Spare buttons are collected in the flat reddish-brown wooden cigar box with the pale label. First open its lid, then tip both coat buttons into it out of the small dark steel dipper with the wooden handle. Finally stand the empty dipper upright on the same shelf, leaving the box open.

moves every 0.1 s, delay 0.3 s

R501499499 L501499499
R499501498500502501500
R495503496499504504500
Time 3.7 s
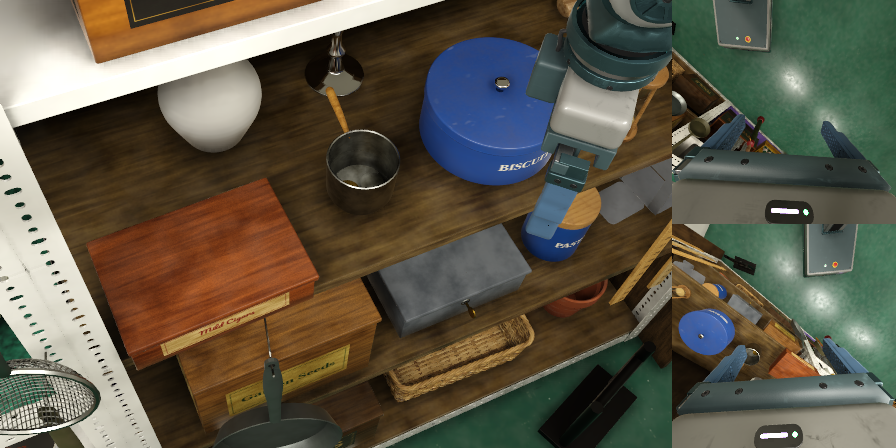C558 R551631347500600500465500406110e638555333 L476660150500600500465500406110e530548102

R488510492497508508500
R480516488494513513500
R472525484489519517500
R466532481483524521500
R463538481478527523500
R464540483474527524500
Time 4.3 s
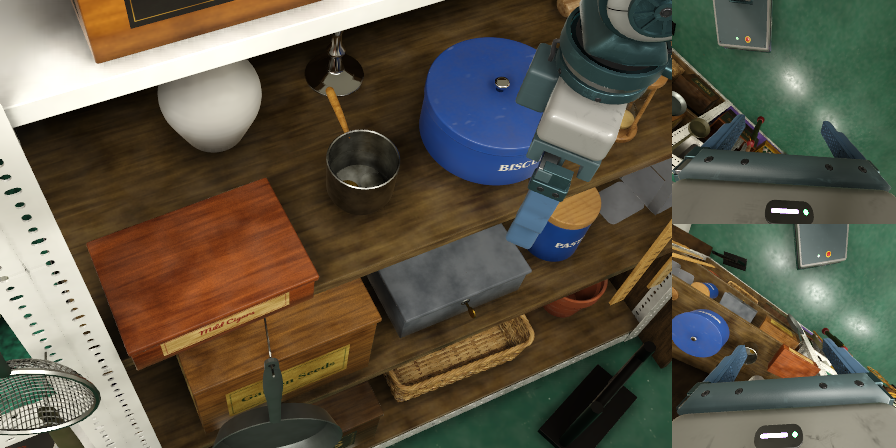C558 R546635344490599496455492411110e639559336 L476660149500600500465500406110e530548102

R466540486470526523500
R468539488468525523500
R470538491466524522500
R471536493466523522500
R474532496468521521500e518619512
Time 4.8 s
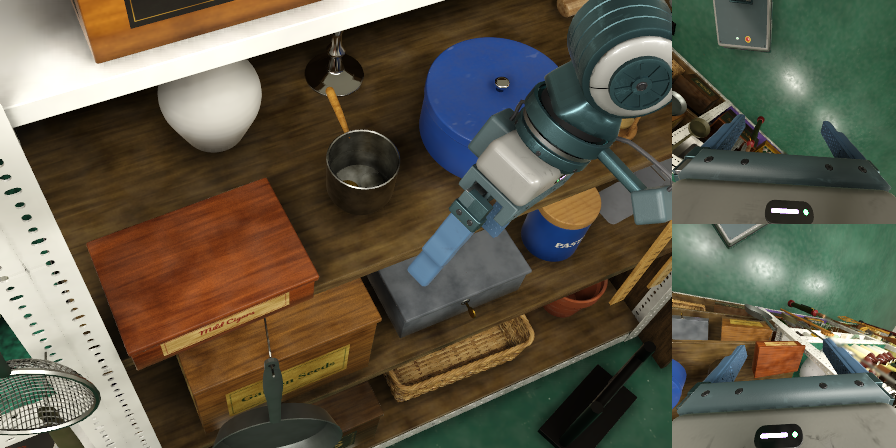C558 R530652337452584474436447444110e645588353 L476660149500600500465500406110e530548102

R478527498472518519500e514614501
R481523499475516517500
R480523502475517518500
R478525504472520520500
R476526507470523522500
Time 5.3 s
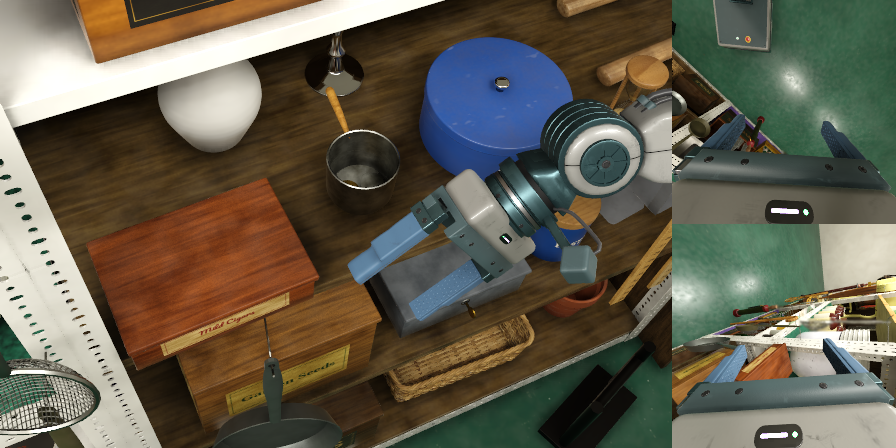C558 R518667335421548462449414498110e652637358 L476660150500600500465500406110e530548102

R476526510470525522500
R476524512470526522500
R477524514471528522460
R478523515471529521460
R479523517472530519460
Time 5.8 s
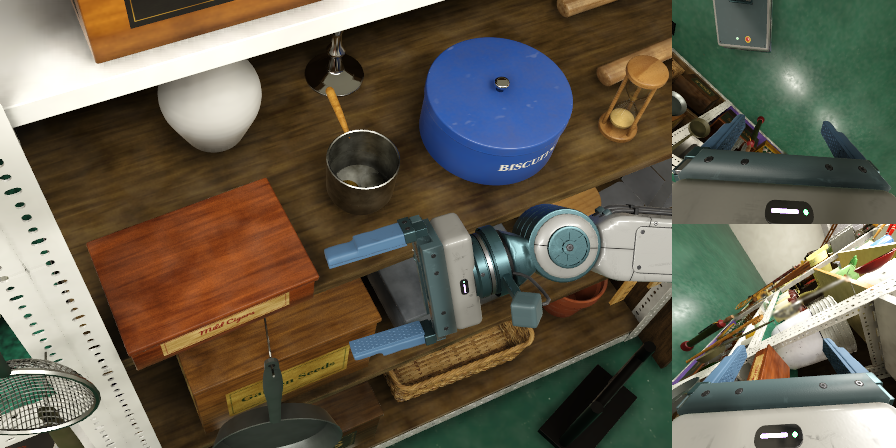C558 R507678338402507480484413547110e650685339 L477660150500600500465500406110e530548103

R480523518471531517500
R481525518471532515460
R483530517470533511460
R483533514469533507460
R483536508467532503460
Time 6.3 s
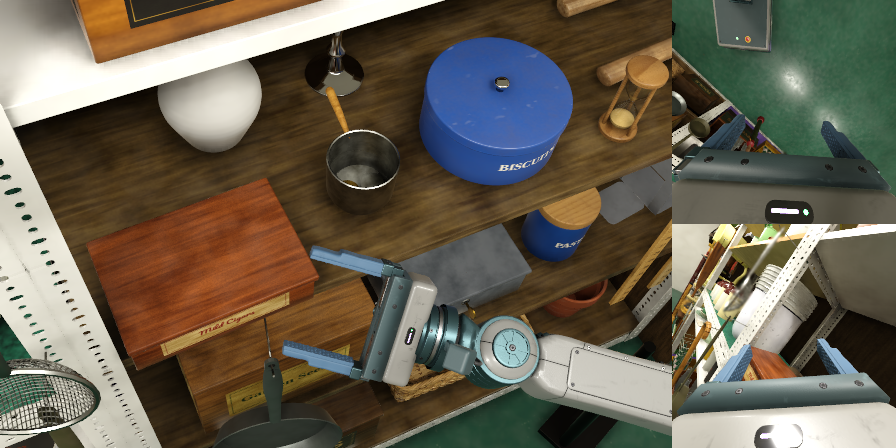C558 R497688346406478527535443575072e633717306 L476660149500600500465500406110e530548103

R482539502466531500475
R482539494465529497500
R483537487464526494500
R485530482467522493500
R489523481472518493500
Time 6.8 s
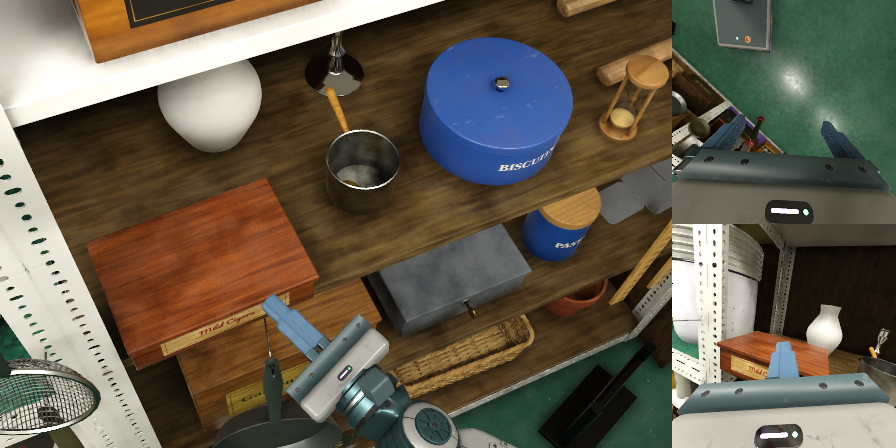C558 R489704350434496575574482565000e606726278 L476660149500600500465500406110e530548103

R493514484479513495500
R497508489486509496500
R500503494492505498500
hold
hold
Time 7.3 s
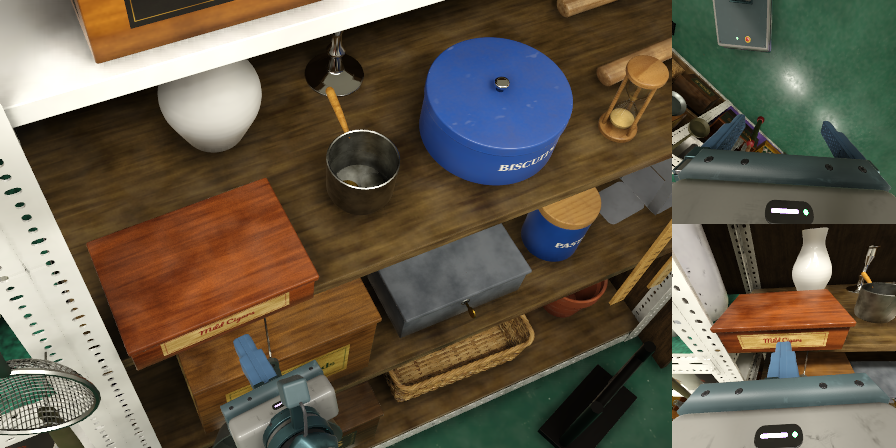C558 R483715343459536584589499545000e586723267 L476660149500600500465500406110e530548102

hold
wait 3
R502497502
R503497502
hold
hold
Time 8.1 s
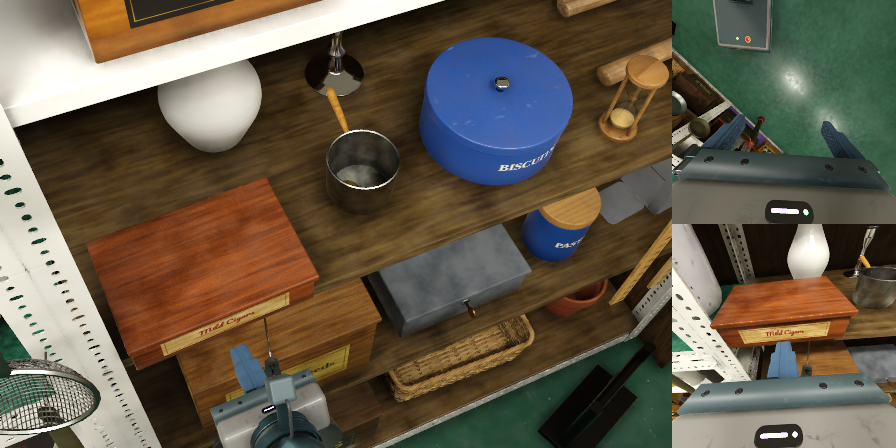C558 R483716342462540583591500542000e584722266 L476660149500600500465500406110e530548102

hold
R500500501
R497504507501499500500
R493508513502499501500
R491509519
R491505521501499501500
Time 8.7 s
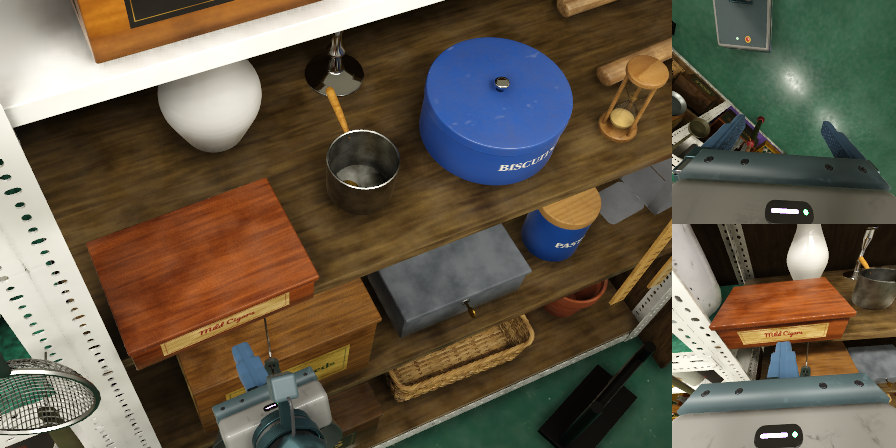C558 R483716343462540583591500542000e585722267 L476660149500600500465500406110e530548102

R493497518
R495489513
R498482507
R500478503
R500475502
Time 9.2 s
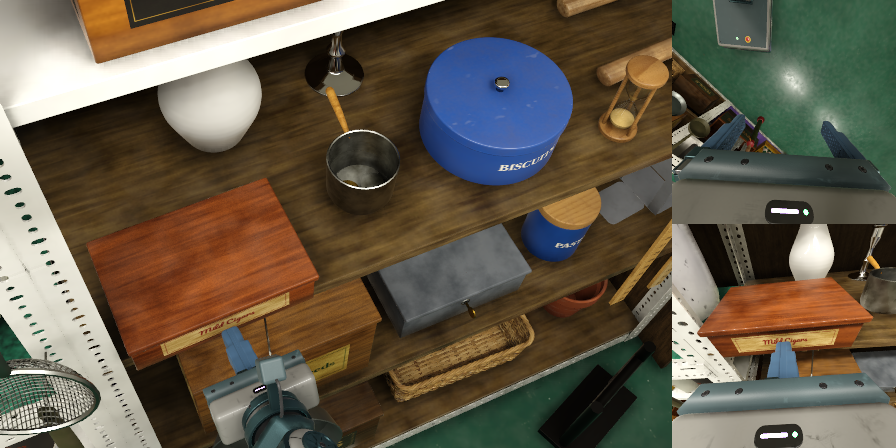C558 R479718350460538583590500543000e583721274 L476660149500600500465500406110e530548102

R499469505
R496463510
R493458517501500501500
R489455525
R486455532
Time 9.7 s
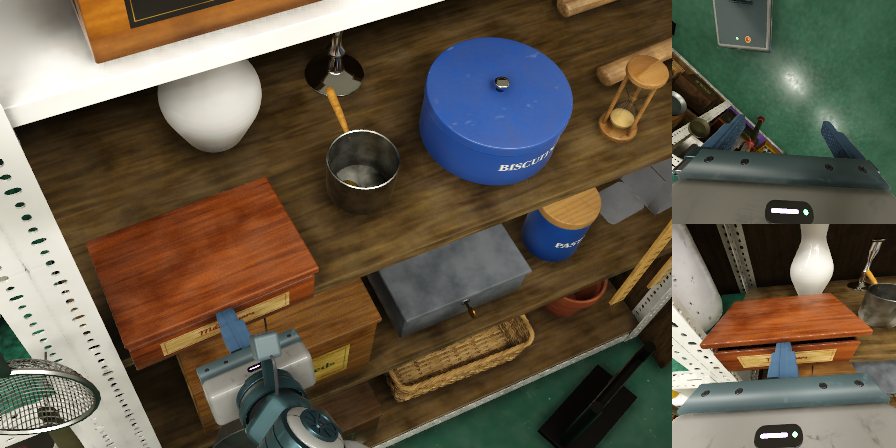C558 R478708352460538583590500543000e579719277 L476660149500600500465500406110e530548102

R483457538
R481461542
R480468545
R479475546
R482484542
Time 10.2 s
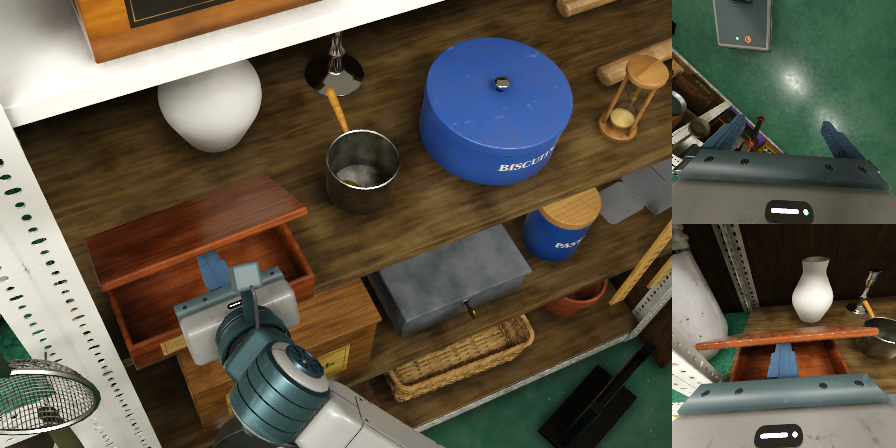C558 R472689364460537584590500543000e568710291 L476660149500600500465500406110e530548102

R485490535500499500500
R487496529
R489499526
R490500523500499500500
R492501519
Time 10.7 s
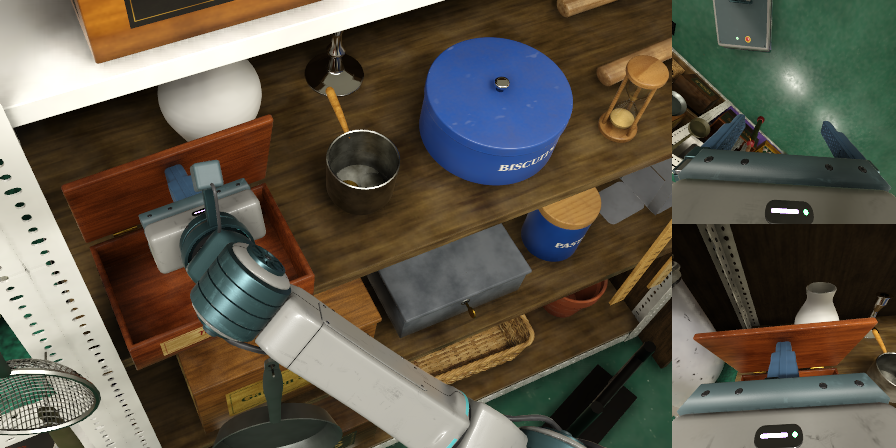C558 R463681382460537584590500544000e561698304 L476660149500600500465500406110e530548102

R495500511500499501500
hold
R501498501
hold
hold
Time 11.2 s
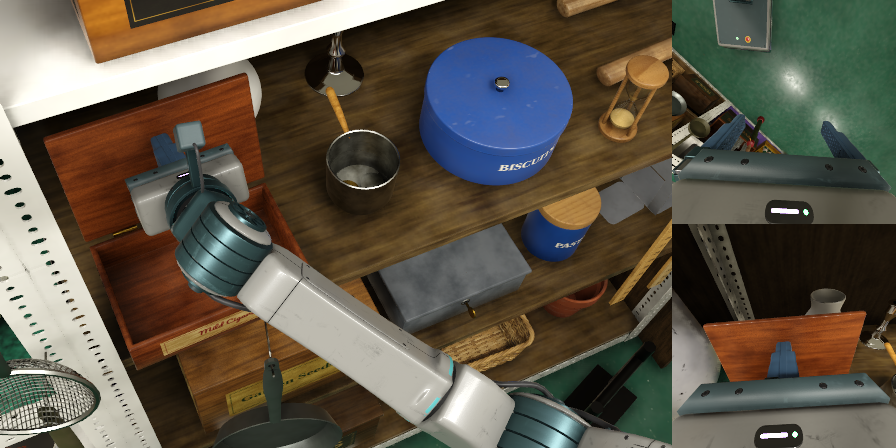C558 R459682391459537583590500545000e558694308 L476660149500600500465500406110e530548102

hold
hold
R501499499
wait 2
R511500496500500500540
R522502493501500501540
R538505489502500501540
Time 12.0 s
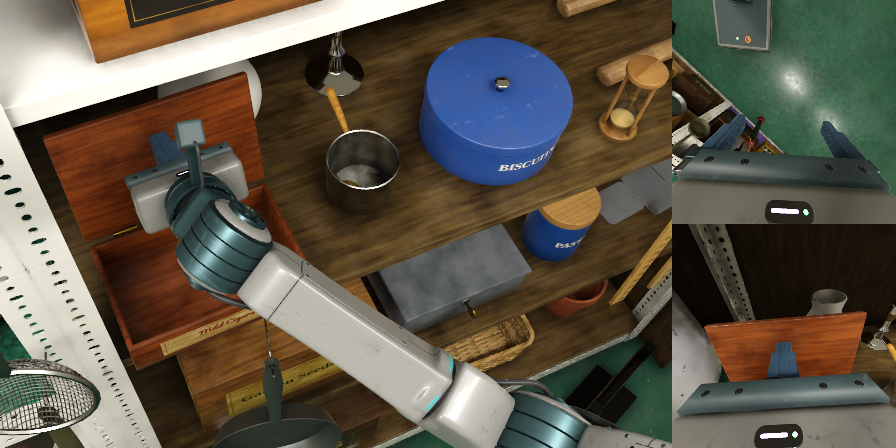C558 R459682391458537583589500545000e558694308 L476660149500600500465500406110e530548102

R550508486503500502540
R560510483504501502540
R564511482504501503540
R567514484504501502540
R567517488504500502540
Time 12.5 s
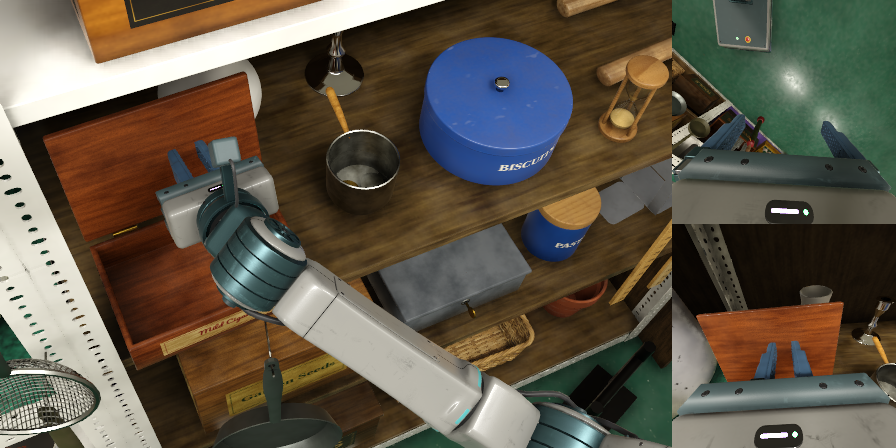C558 R472684386458535584589501545042e573705307 L476660149500600500465500406110e530548102

R566523495504501501500
R564527502504501501500
R562531508
R559533513502501500500
R553531514
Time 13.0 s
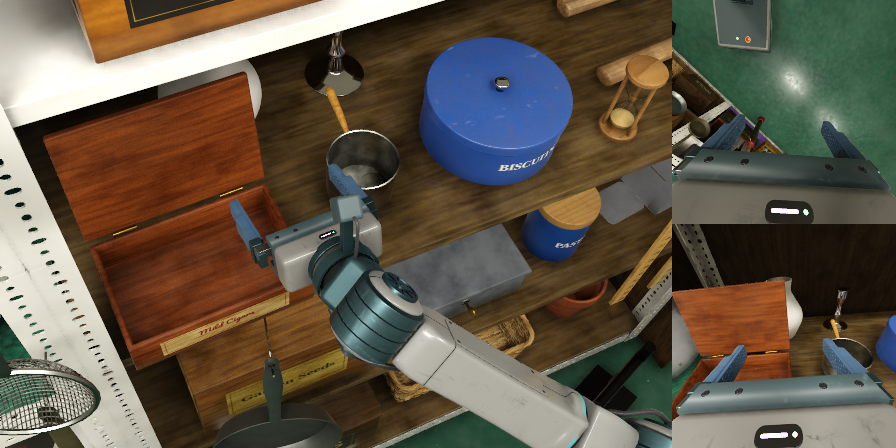C558 R500692381458528586590501544110e605715310 L476660149500600500465500406110e530548102

R545528514502500500500
R534522511
R523516508
R513508504
hold
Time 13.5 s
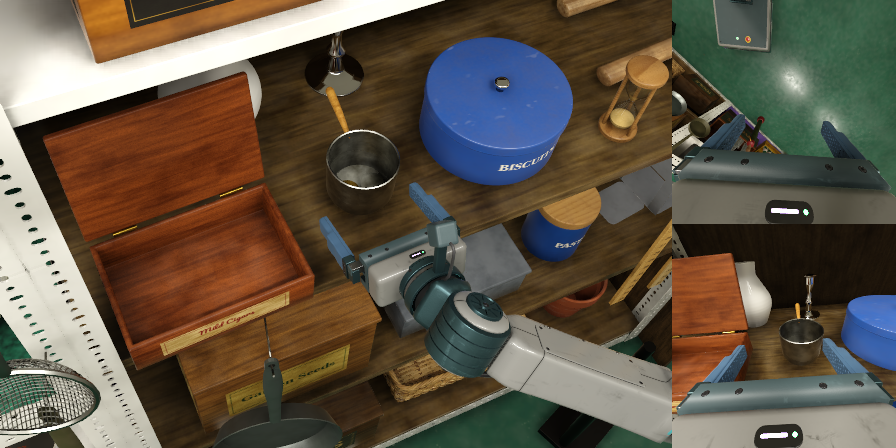C558 R523705386458525587590500544110e634710318 L477660150500600500465500406110e530548102

hold
hold
hold
R497502509
R492505518500499501500
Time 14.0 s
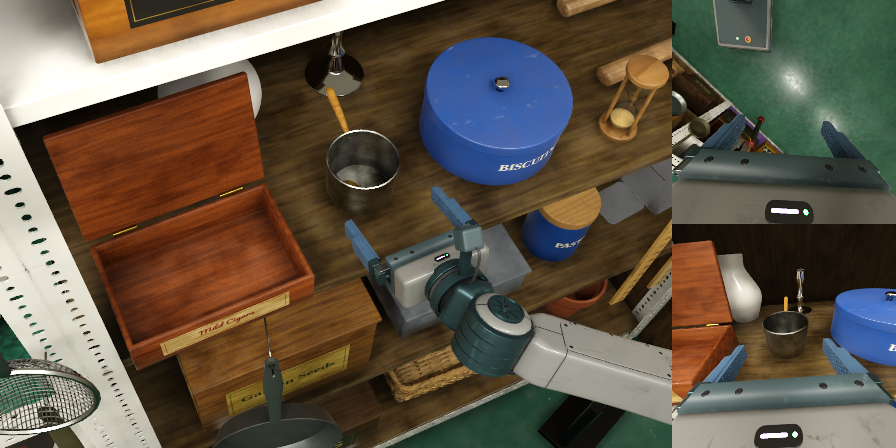C558 R527709387458525587590499544110e638709319 L476660149500600500465500406110e529548103

R487509529
R485511534
R484512536
R485510534
R486508529
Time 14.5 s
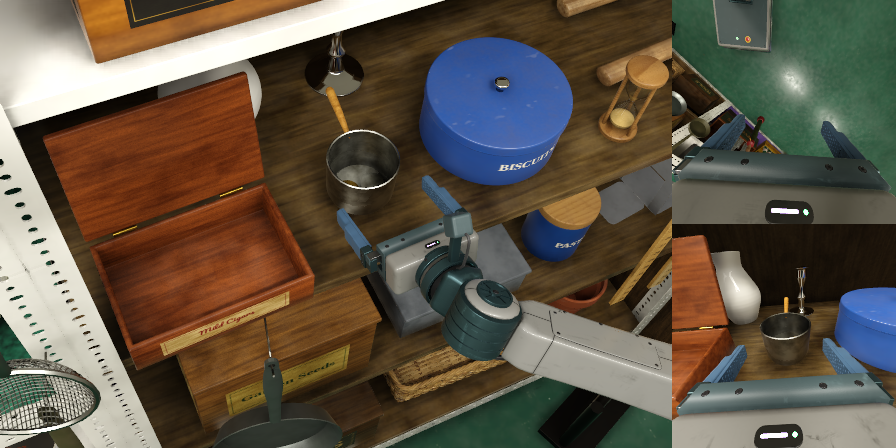C558 R524712396457525587590500544110e633708321 L476660149500600500465500406110e530548102

R488506525
R491504519
R494502515
R496501508
hold
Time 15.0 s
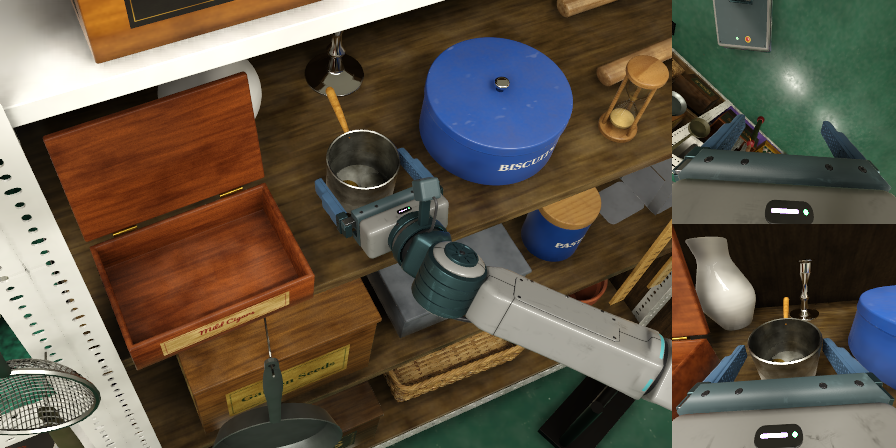C558 R517716409457525587590500544110e623707323 L476660150500600500465500406110e530548102

R500499500
R501498499500500500460
R502498499500500500460
R501498499500500500460
R501499500
R501499500500500500460
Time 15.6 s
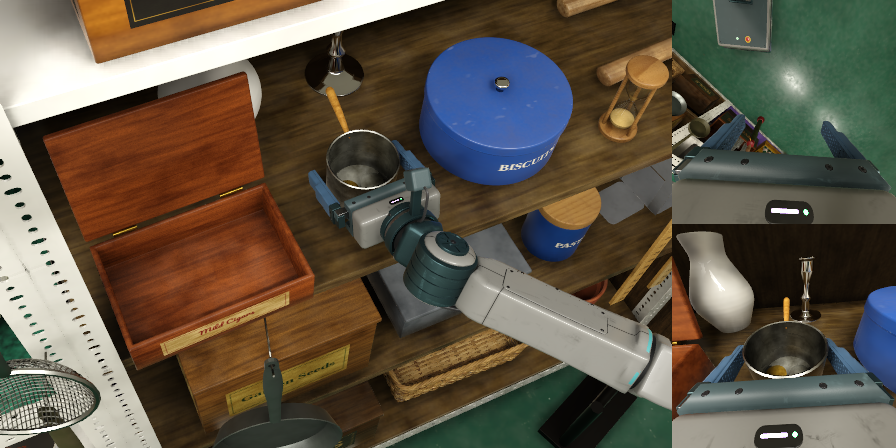C558 R516716411457525587590500544110e621707324 L476660149500600500465500406110e530548102

R501499500500500500490
R501497500500500500490
R501489500500500500490
R502479498
R505468490501500501500
R510462479
R515463470
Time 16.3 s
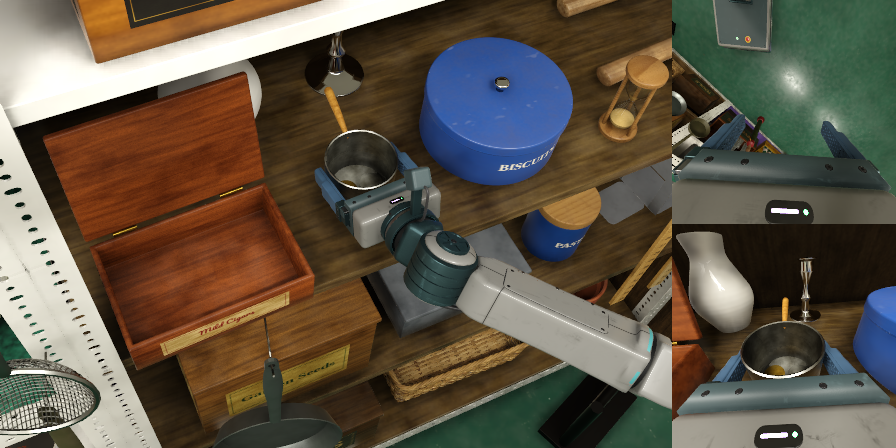C558 R516715411457525587590500544093e622706325 L476660150500600500465500406110e530548102

R517468466
R515477471
R511485478501500499500
R506492488
R503496495
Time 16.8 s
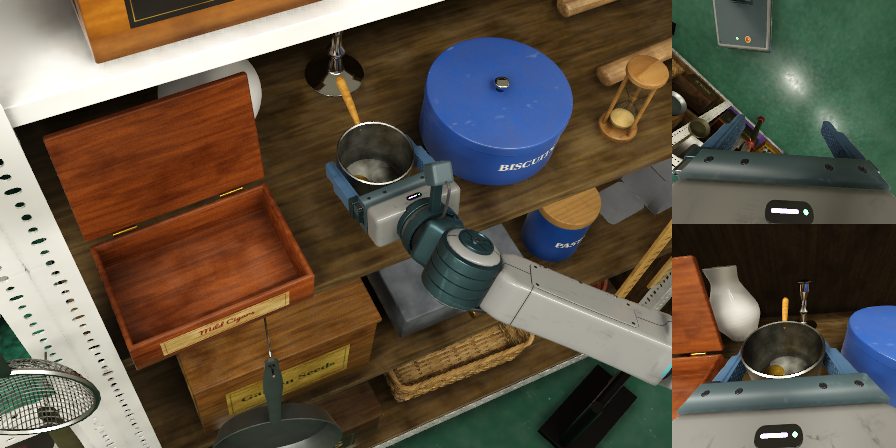C558 R521701401457524587590500544093e631704327 L477660149500600500465500406110e530548102

hold
hold
hold
hold
hold
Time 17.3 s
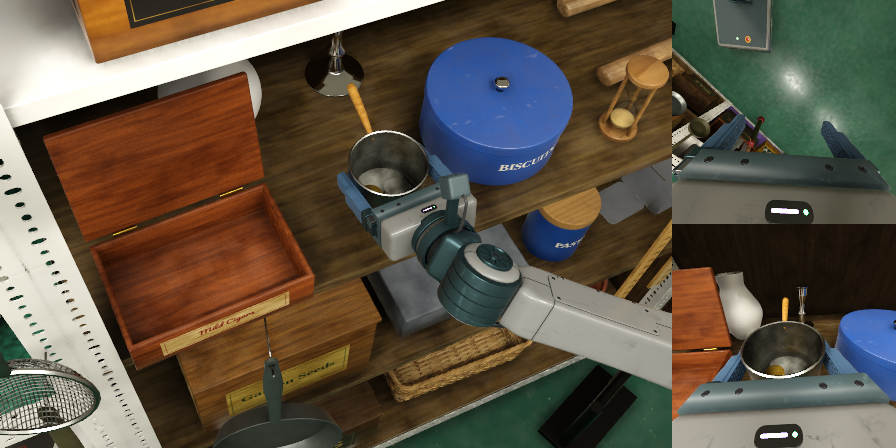C558 R523699398457524587590499544093e633703327 L476660150500600500465500406110e530548102

R501498498
hold
hold
R496495495502498497500
R490493492505495494500
R481489487508492490500
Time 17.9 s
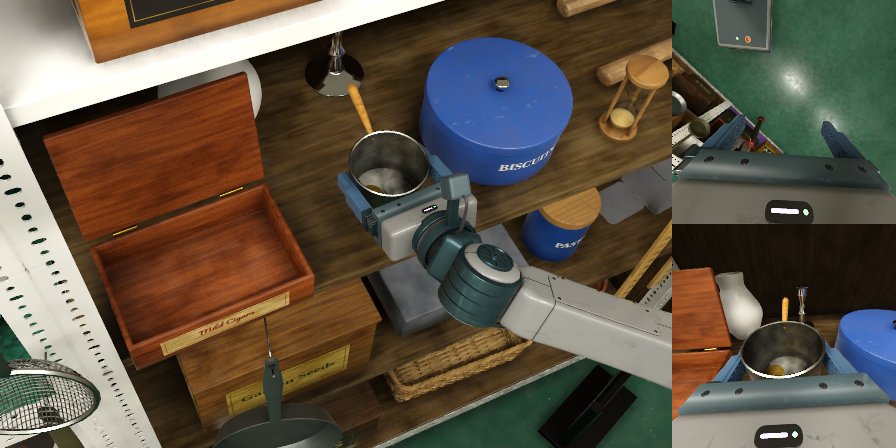C558 R523699397457524587590499544093e633703327 L476660150500600500465500406110e530548102

R475488483511489487500
R469486479516487482500
R466484477520485479500
R464484477523484475500
R465486479524485474500
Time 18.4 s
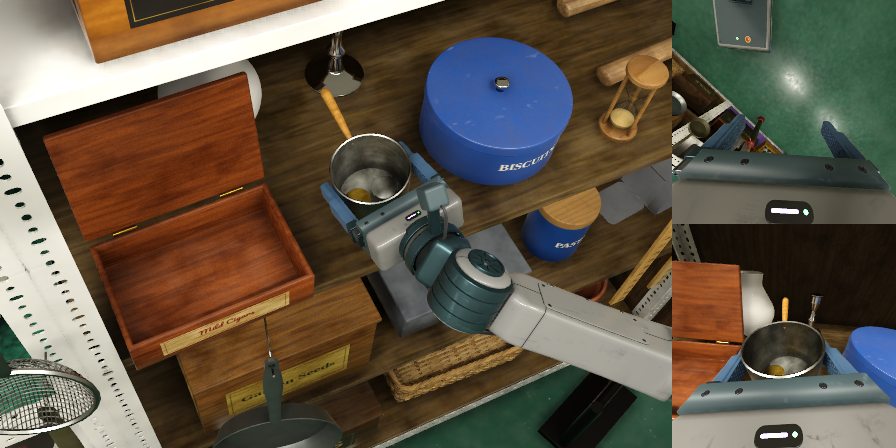C558 R514696392450521584582479553093e627707324 L476660150500600500465500406110e530548102

R466489482525486472500
R468491484526487472500
R469493486527488471500
R470494488527489471500
R471497489527490471500
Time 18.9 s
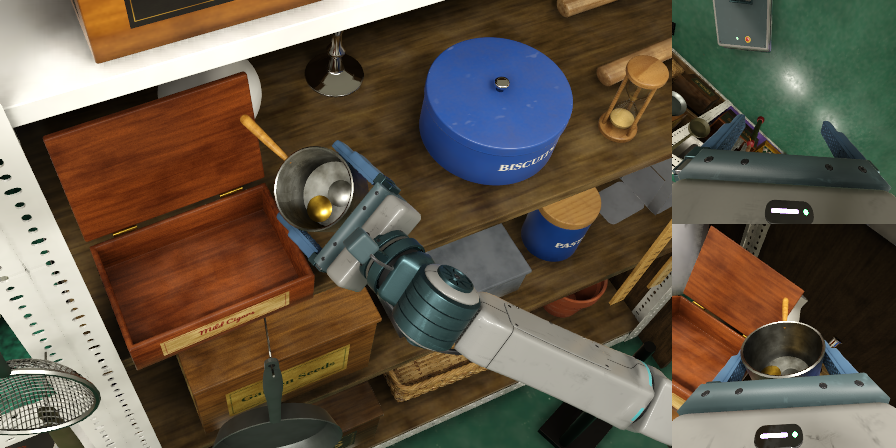C558 R499691384439514578552432552093e615712316 L476660149500600500465500406110e530548102

R472498489527491471500
R474499489526491472500
R476499488525492474500
R480500489523492477500
R484501490519494480500
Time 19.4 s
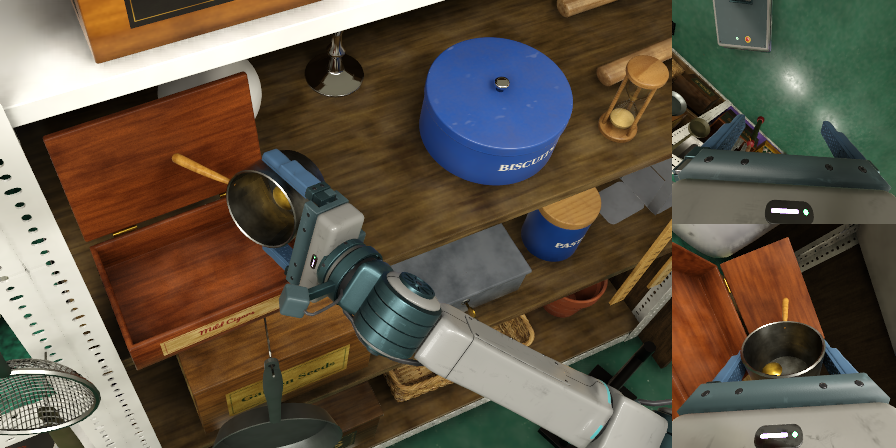C558 R486690379433512574508403523093e603714311 L476660149500600500465500406110e530548102

R488500492515495484500
R490499493512496487500
R491500494512496487500
R490502493513496486500
R489502493515495485500
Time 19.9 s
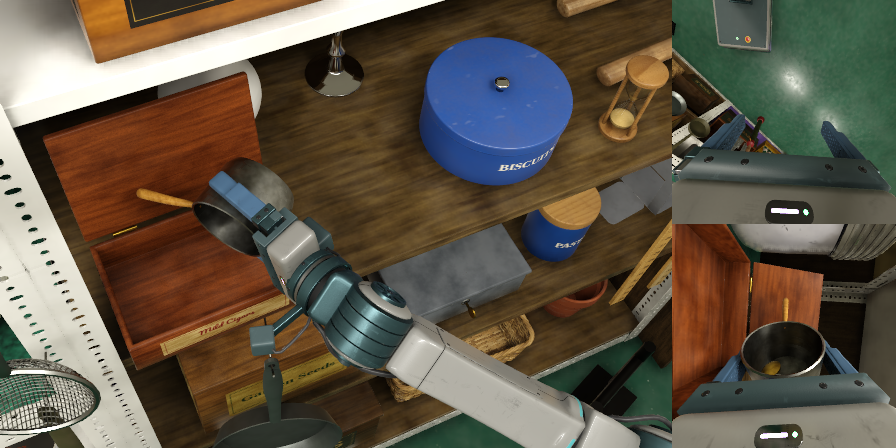C558 R478691375430512571478402495093e596715307 L476660149500600500465500406110e530548102

R489502492516495485500
R490502493515495485500
R491503493514496486500
R493502495511497489500
R495501497508498493500
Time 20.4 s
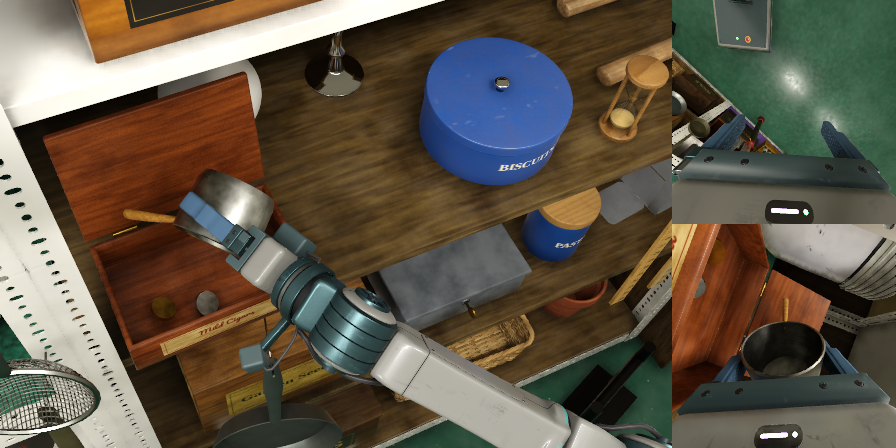C558 R473692372428513568459413473093e592715304 L476660149500600500465500406110e530548102

R498499498504499496500
hold
hold
hold
hold
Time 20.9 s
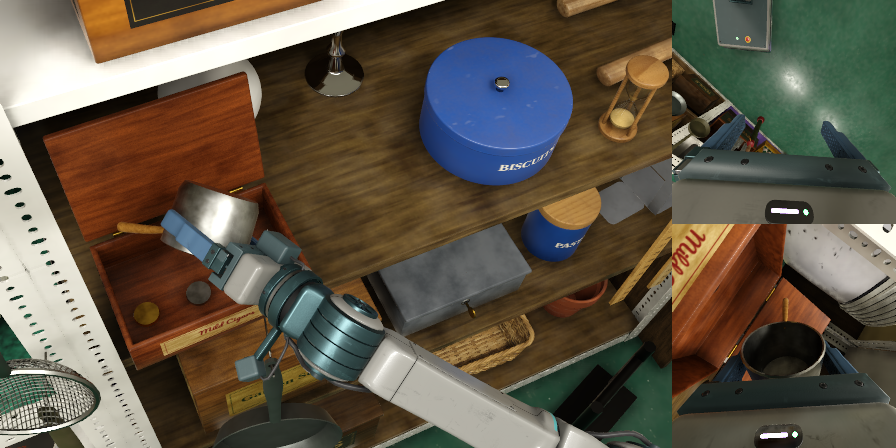C558 R470693371428514568450422462093e590715302 L476660149500600500465500406110e530548102

hold
hold
R502499501
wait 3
R503497501498501503500
R506496502495502506500
R510494504490503511500
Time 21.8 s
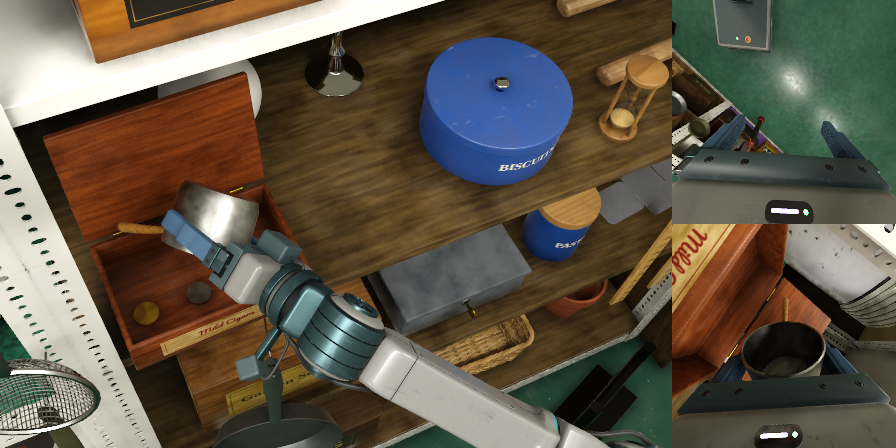C558 R470694371428514568450422462093e590715303 L476660149500600500465500406110e530548102

R513493506486504514500
R515493507483505517500
R516494508483505518500
R514494507485505517500
R512494507487504515500
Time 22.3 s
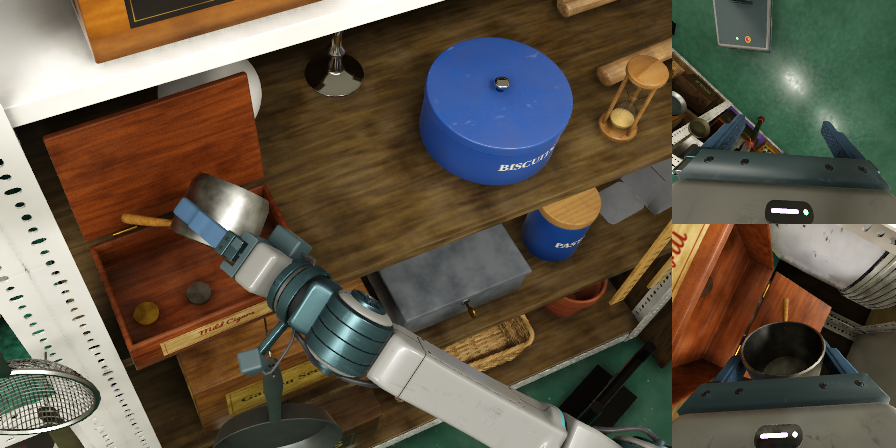C558 R474692373429513569462410478093e593715305 L476660149500600500465500406110e530548102

R511495506488504513500
R512497506488504513500
R516497507485505516500
R520496508482506520500
R524495510477507524500
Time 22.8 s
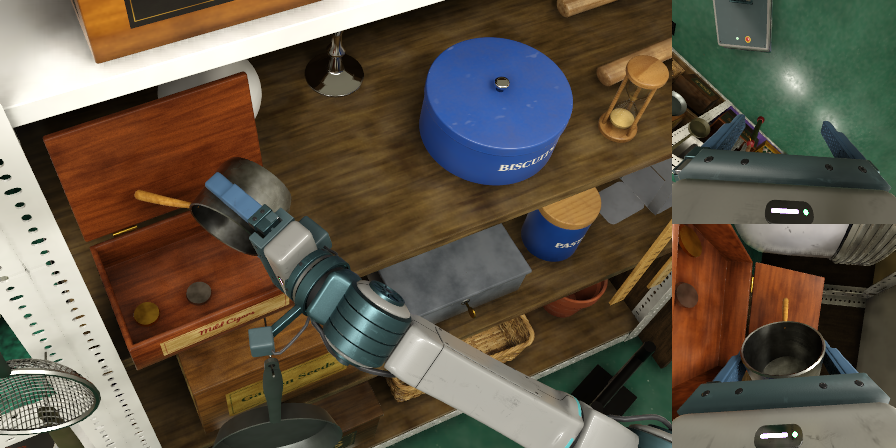C558 R479691376430512571483401499093e597715308 L476660149500600500465500406110e530548102

R527496511475509527500
R531498511473510529500
R532499511472510531500
R534501511472510531500
R535502512472511532500
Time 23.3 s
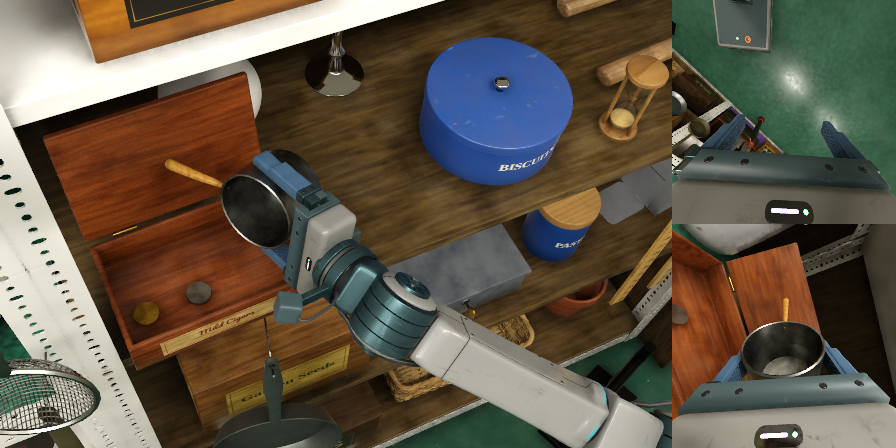C558 R489690381435512575520407532093e606714312 L476660149500600500465500406110e530548102

R537505514472513531500
R538507516472514531500
R539509520473516530500
R541512523475517528500
R540513524478517525500
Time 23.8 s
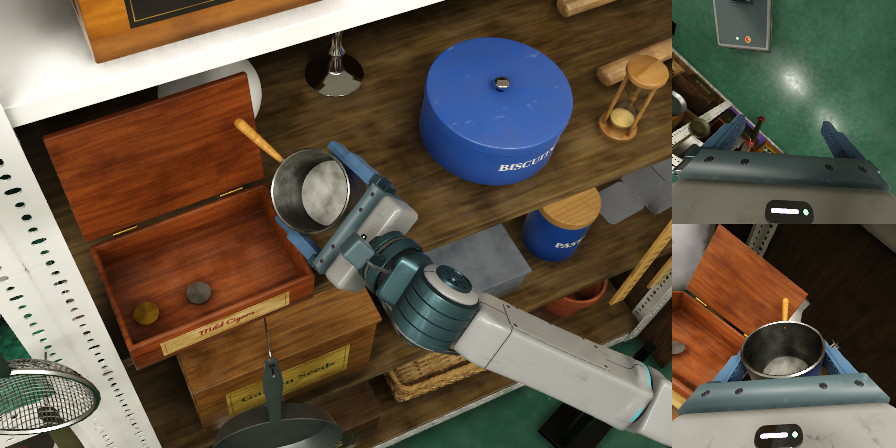C558 R504692386442515580563447556093e619711319 L476660149500600500465500406110e530548102

R536515526482516522500
R522521532486513517500
R507526539491509512500
R494530540495505506500
R488529536
